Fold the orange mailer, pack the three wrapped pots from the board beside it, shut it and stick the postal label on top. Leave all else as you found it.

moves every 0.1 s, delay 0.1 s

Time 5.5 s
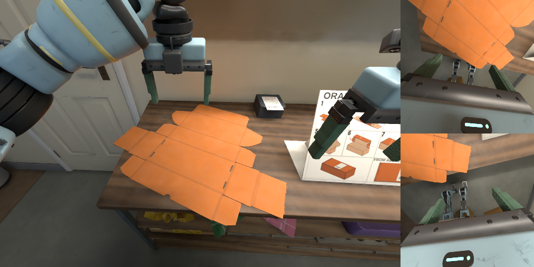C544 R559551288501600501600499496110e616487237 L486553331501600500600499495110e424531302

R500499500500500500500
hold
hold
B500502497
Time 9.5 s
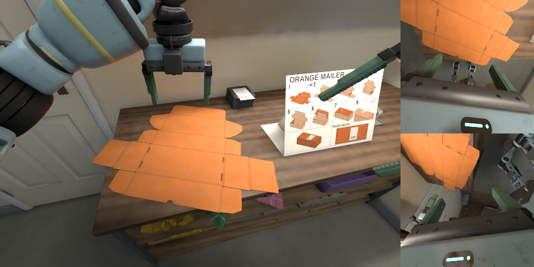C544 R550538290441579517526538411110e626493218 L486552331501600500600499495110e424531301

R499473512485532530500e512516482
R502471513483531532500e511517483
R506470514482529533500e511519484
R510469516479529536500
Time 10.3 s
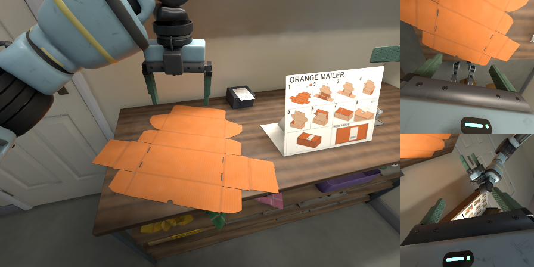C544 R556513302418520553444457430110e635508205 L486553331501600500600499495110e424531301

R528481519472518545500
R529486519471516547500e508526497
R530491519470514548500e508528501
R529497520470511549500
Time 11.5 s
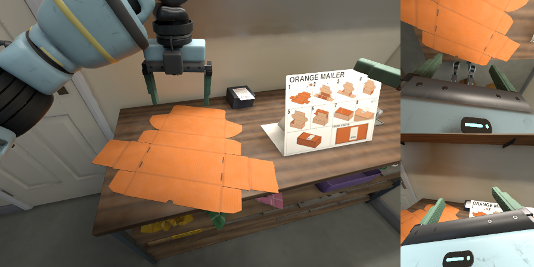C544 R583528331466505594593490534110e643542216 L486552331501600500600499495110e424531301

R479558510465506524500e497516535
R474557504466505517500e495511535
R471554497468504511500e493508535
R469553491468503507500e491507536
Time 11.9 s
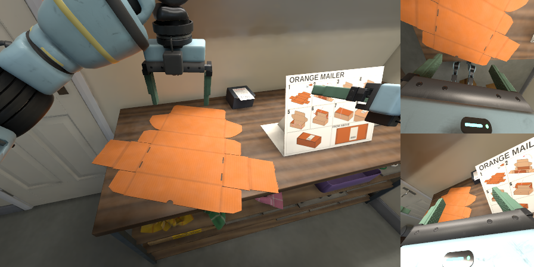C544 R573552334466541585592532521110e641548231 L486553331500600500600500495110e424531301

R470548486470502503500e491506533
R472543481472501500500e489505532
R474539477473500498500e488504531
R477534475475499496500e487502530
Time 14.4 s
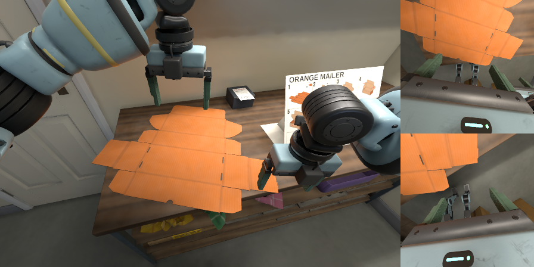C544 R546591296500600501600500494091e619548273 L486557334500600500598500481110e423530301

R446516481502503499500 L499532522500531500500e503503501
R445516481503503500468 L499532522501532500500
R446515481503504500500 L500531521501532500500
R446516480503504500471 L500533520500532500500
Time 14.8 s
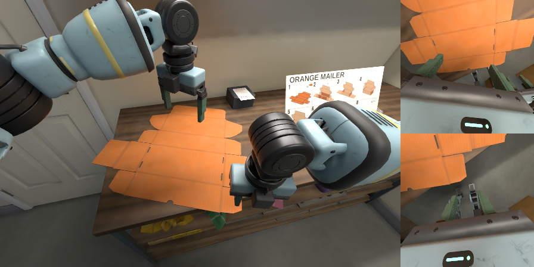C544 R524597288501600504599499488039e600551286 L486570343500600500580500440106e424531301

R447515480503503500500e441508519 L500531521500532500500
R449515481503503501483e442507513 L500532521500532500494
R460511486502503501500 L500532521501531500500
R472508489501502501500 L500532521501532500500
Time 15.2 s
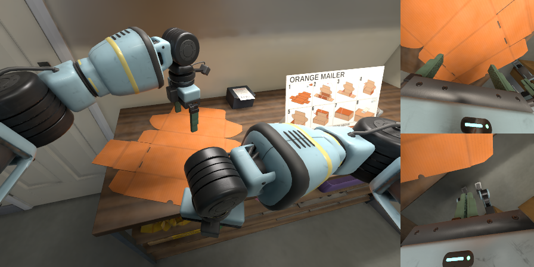C544 R499604279502600508598500483000e571556296 L487585353500600499539499408100e430540303

R486505495 L500532521501532500500
R496501499 L500530521501530500500
L500526517500526500500
L500519512500520500500
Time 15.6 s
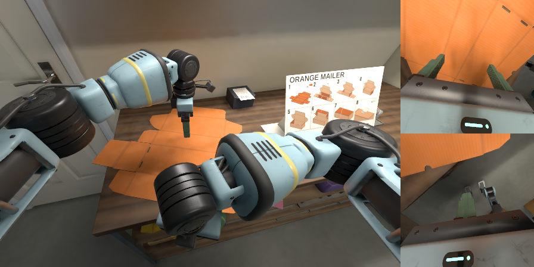C544 R494606277501600509598500481000e566557296 L486597361500600500499500400100e436545303

R500500500 L500510507501511500500
hold
hold
hold
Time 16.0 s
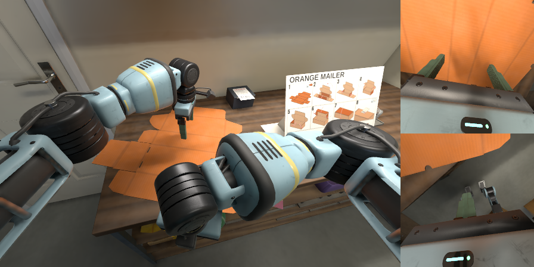C544 R494606277501600509598501481000e567557296 L486603364500600500480500402100e440548303

hold
hold
L500510502
L500521504
L501534506
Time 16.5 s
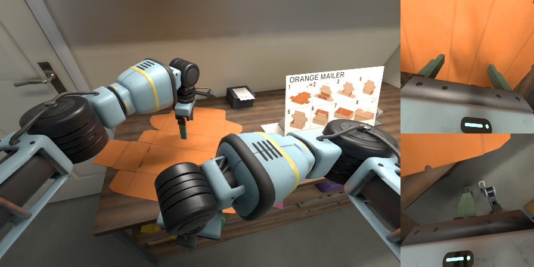C544 R494606277501600509598501481000e567557296 L486604365500600500481500402100e441549303

L500539507
L500536504
L500526501
L500518500
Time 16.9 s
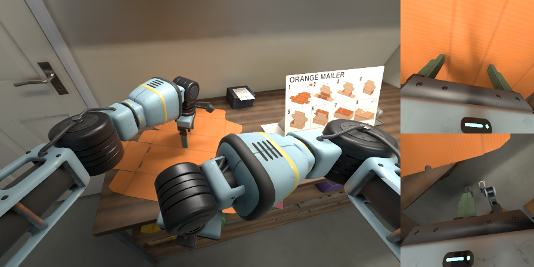C544 R494606277501600509598501481000e567557296 L487619367500600500481500402100e447556301

L500512500
hold
L500504500
hold
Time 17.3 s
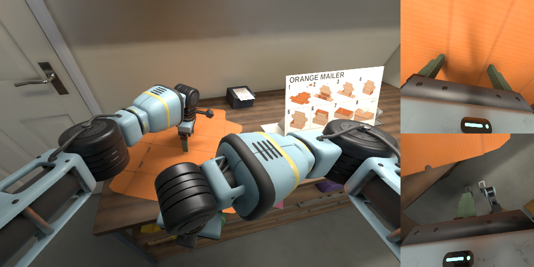C544 R494606278501600509598501481000e567557296 L487624367500600500481500402100e449559301

hold
R500510500501500499500 L510505492e493499502
R499522500502500499500 L520505483e490500502
R499535502506501499500 L527506475e491502502
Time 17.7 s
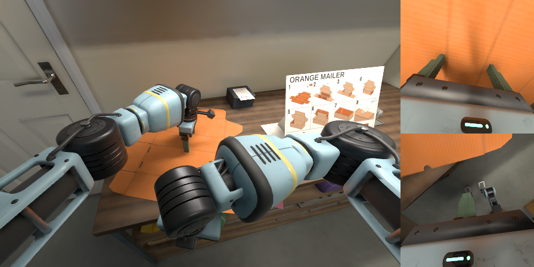C544 R493610277502599510598500481000e566559296 L490624364500600500481500402100e447558301

R501543504511501498500 L529507474
R502546504514500498500 L525507477
R501543504514499498500 L521508481
R501531504511500498500e487511497 L513508488
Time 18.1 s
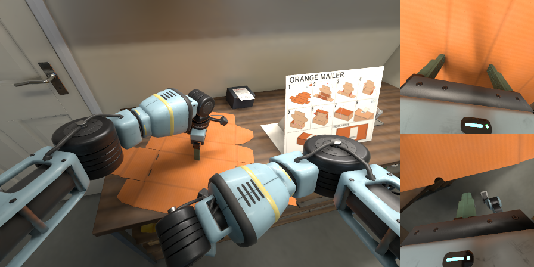C544 R494627279505597525598500481000e563565295 L499624355500600500481500402100e446558301

R500520502507500499500
R500510502504500500500
hold
hold
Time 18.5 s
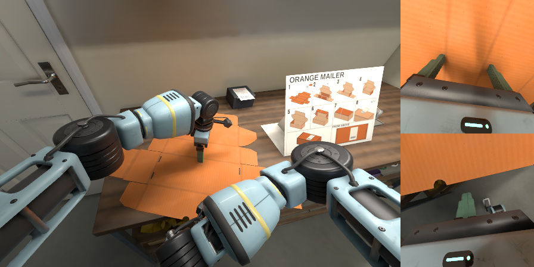C544 R494635280506594534598501480000e559569294 L501624353500600500481500402099e446558301

hold
hold
hold
R501500501
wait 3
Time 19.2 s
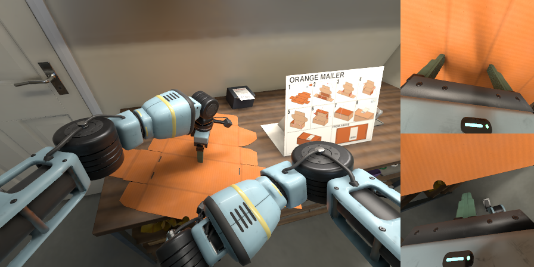C544 R494635280506594534598501480000e559569294 L501624353500600500481500402099e446558301

R505497511 L501509499
R510494519 L501510499
R509492518
R504491511
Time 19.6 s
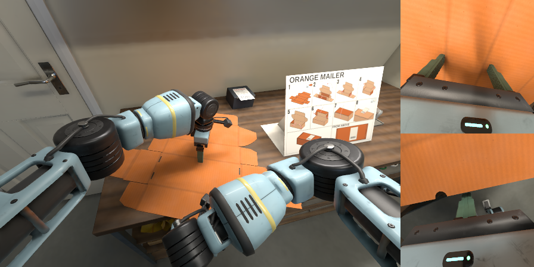C544 R496633285506594534598500481000e563568294 L501624354500600500481500402099e447558301

R501488506
R500484503
R500480502e500486503
R501477504e500483504
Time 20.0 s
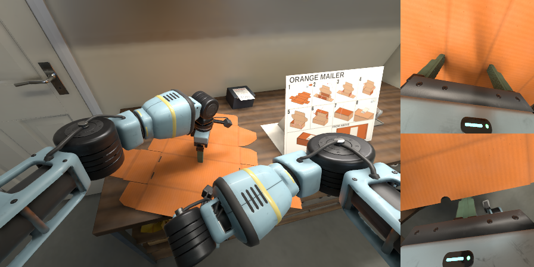C544 R497626286506594534598501481000e565563295 L501624354500600499481499402099e447558301

R501473508
R502470514
R504469523
R506471531
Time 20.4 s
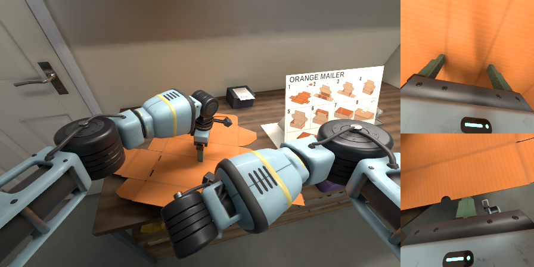C544 R498613290506594534598501481000e567555297 L501623354500600499481499402098e447558302

R507475537500501500500
R508479540e516482499 L501511499
R508489543e514487499
R508500544e512495498
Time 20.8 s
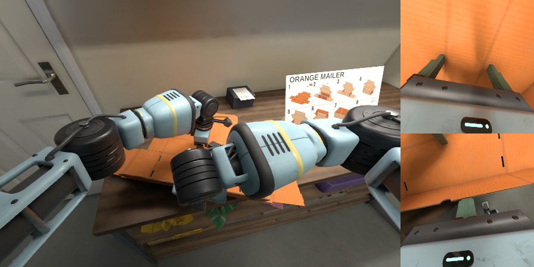C544 R500605303506594533598501481000e572550296 L501623354500600498481498402099e447558301

R509510540
R507517534
R506526526
R505529520
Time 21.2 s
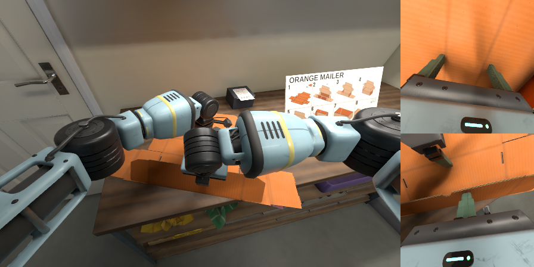C544 R503611319506594534598501480000e576552296 L501624354500600500481500402099e447559302

R504529514
R503529510
R503526507
R503523505
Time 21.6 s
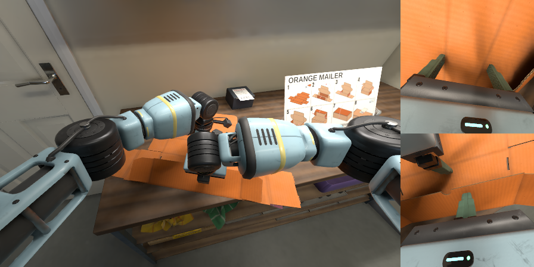C544 R503615322506593536598501481000e576554296 L501624355500600500481500402099e447559302

hold
hold
hold
hold
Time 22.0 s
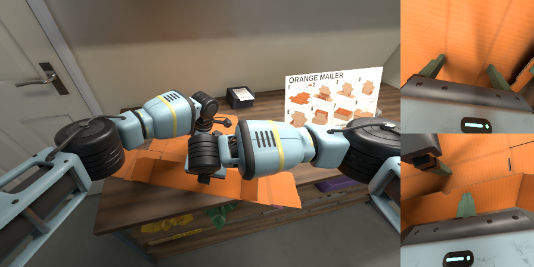C544 R504617323506593536598501480000e576556295 L501624354500600500481500402099e447559302

hold
R501514499
R501516499e498504500
hold
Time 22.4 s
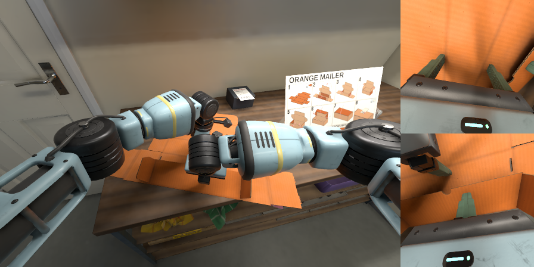C544 R504618323506593536598501480000e576556295 L501624354500600500481500402099e447559302

hold
hold
R501513498
R501501495
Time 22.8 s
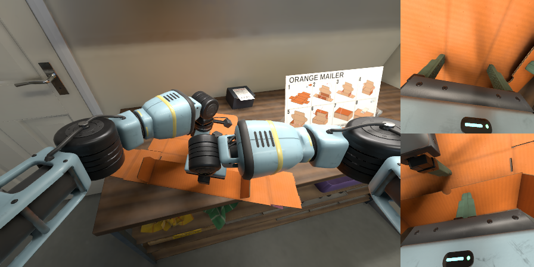C544 R504618323506593536598501480000e576555296 L501624354500600500481500402099e447559302

R500488490 L501509500
R497474480
R495467471499499500510
R496475462498496499507e497484502
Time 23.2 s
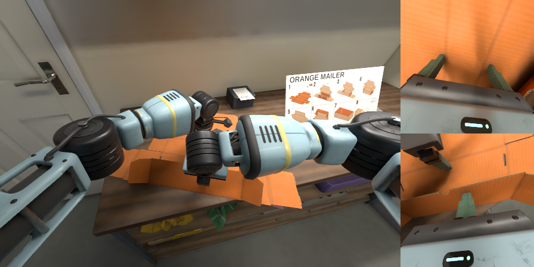C544 R503610317506594534598501481000e577552295 L501624354500600500481500402099e447558301

R500488457496491497516
R509500456493481496500
R517505459490473494517
R522508461489469493500
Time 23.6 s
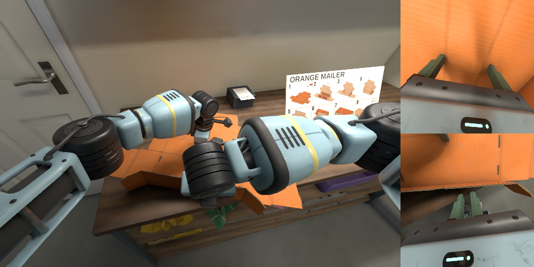C544 R505605298504596529600496501022e577548295 L501623353500600500481500402099e447558301

R522508464489468494508e519498494
R521509471490467495500e521499493
R521509480491467496508e523500492
R522510487492467497500e526500491
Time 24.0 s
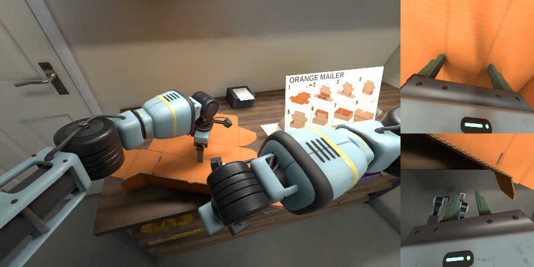C544 R514609284501599516584490553044e589548292 L501624354500600500481500402099e447559301

R522509491492467498508
R521509492493467498500
R521509493493467498508
R522511493493467498500
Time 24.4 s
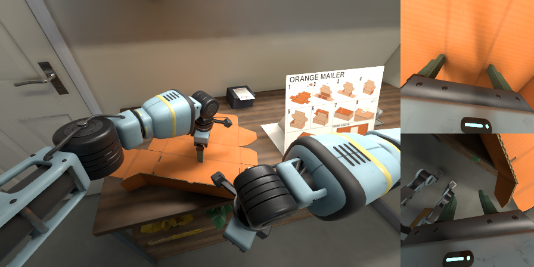C544 R523612279499600506548495587060e600548287 L501623353500600500481500402099e447558301

R521513496493469499500
R515516503496480499500
R508517509499492499500e505503497
R503512508e501502499
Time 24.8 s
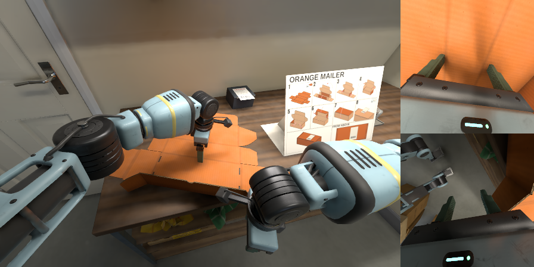C544 R529618279500600501520499598060e605550284 L501624353500600500481500402099e446558301

hold
hold
hold
R510501508
R520501517
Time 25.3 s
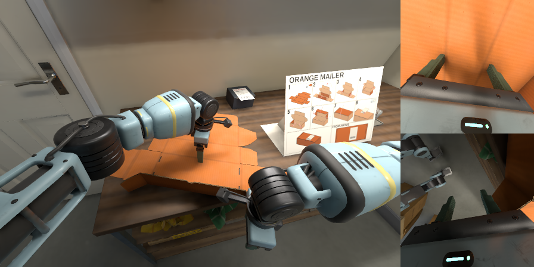C544 R530620281500600501519499598060e607550283 L501624354500600500481500402099e447559301

R522501526499500501500
R517501533
R505500537
R494500537
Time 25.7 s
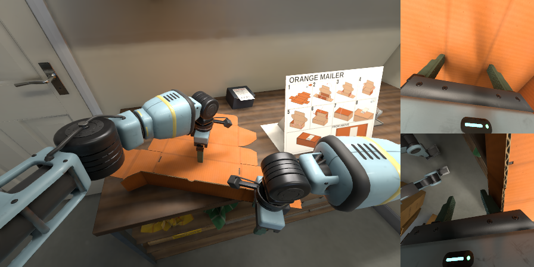C544 R538620291499600500519500598059e613549279 L501624354500600500481500402099e447559302

R481501531e476498517
R473501525
R469501520
R471500514500499500481
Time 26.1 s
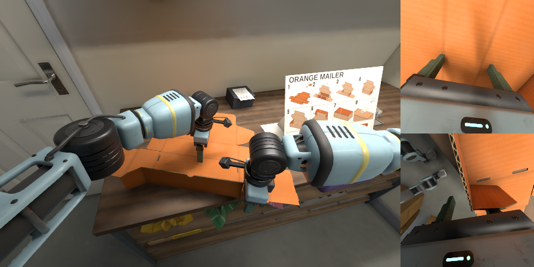C544 R530620304500600500520500598059e602549286 L501624354500600500481500402100e447558302

R476500506
R479501499500500500460
R483501495501500500460
R489500494501500500470
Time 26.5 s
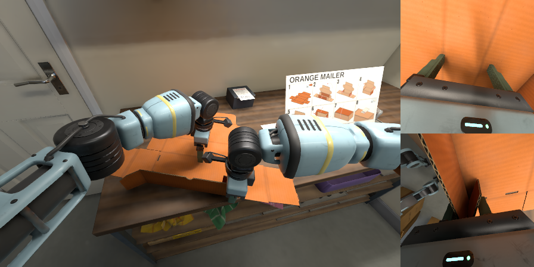C544 R521620306500600500519500598030e595550290 L501624354500600500481500402100e447558301

R493500495
R496500495498499501512
R498496499
R498491501498498501523
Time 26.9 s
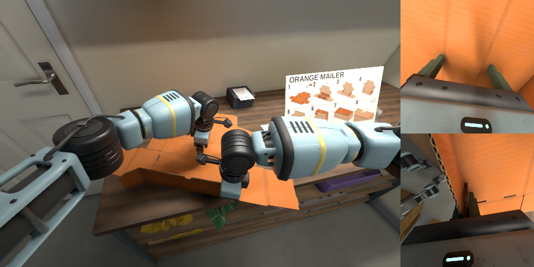C544 R518620306500600502521498598008e593550291 L501624353500600499480499402100e446558301

R499483503e499488501
R499474504499498501528
R499460503
R502450503499501500515 L499507500
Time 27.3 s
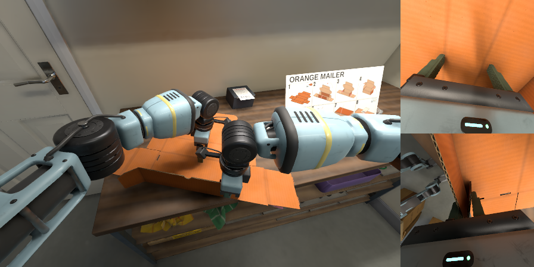C544 R518613306500600501520499598027e593545291 L502623353500600499480500402099e447558302

R510452508499509500500 L496496498
R520463515500519500504e515478491 L490484496500496500490
R532482524500532501500e523488487 L474481501500482500500
R542497532500542501504e529498484 L458487506499465499483
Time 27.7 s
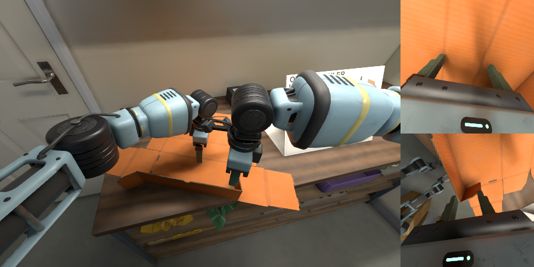C544 R522594309500600500532500595046e597536288 L500621352500600499482500402095e442557302

R547508535499546501500e527506485 L449497510498455498500
R544512536499547501500e522507487 L448501512498453498489
R535522537499546502500e511512494 L447502512498451499500
R524533538500544502500e499517502 L448500513498451499489
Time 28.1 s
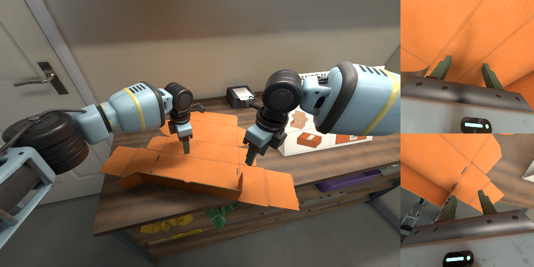C544 R541595323497600500583503555050e607537282 L480618356502600498540498408066e425556302

R514543537499540501500e490522508 L448502513498452498500
R507544535499536501500e485522510 L450502513498454498495
R503535526500527501500 L459502509498463499500
R502523517500518501500 L472500507499474500500
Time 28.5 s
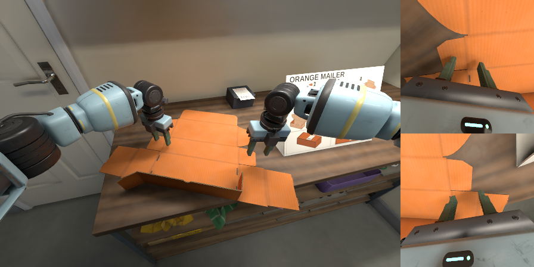C544 R549612341494600500599506492050e604547285 L456618362506600498593493464050e410557299

R500513508 L486501503499487500500
R500505503501502500500 L496500501500496500500
hold
L500500500500500500500
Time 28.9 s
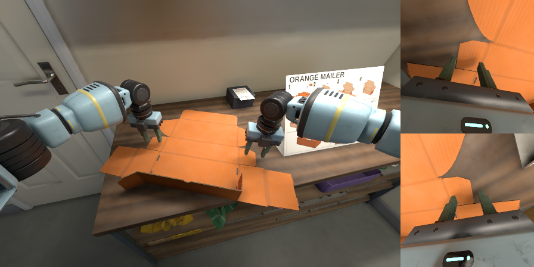C544 R549617344493600502598507481050e602549285 L450618363507600499598493480050e408557298

R499500500500500500500
L500501500
hold
hold
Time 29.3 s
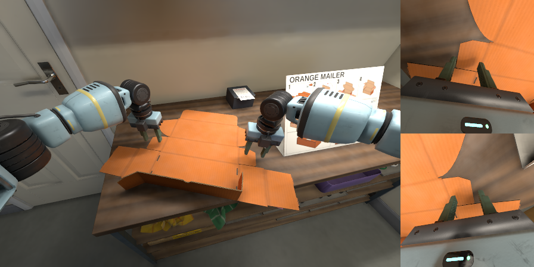C544 R549617344493600502598507481050e602549286 L450618364507600499598493481050e408557298

hold
R499501499
hold
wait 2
R497507499500501500500 L499505503501501507500
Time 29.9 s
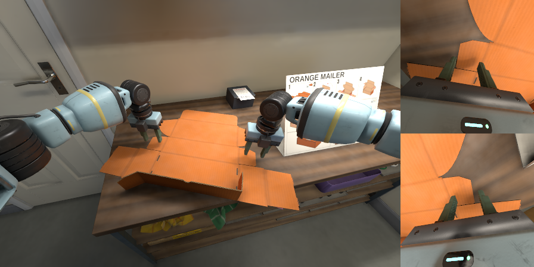C544 R548617344493600502598507481050e602549286 L450618363507600499598493480050e408557298

R494514499500502500500 L498510505502502512500
R496517499 L500512504502502509500
R499513500 L499512502501500504500
R500507500 L499512500
